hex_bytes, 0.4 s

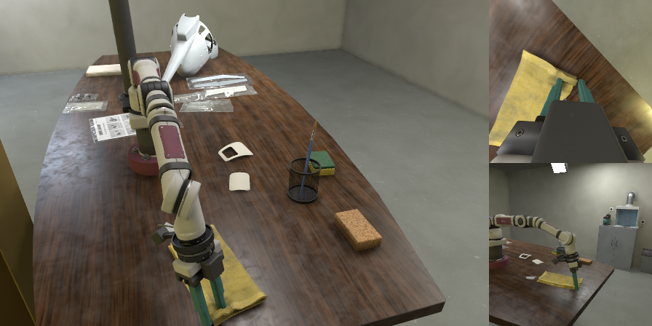R -60 581 439, 17 98 -12, -59 0 -81, 31. Camera 603, 0 52 86, 100 0 0

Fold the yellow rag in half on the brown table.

82481B7608008008009D9
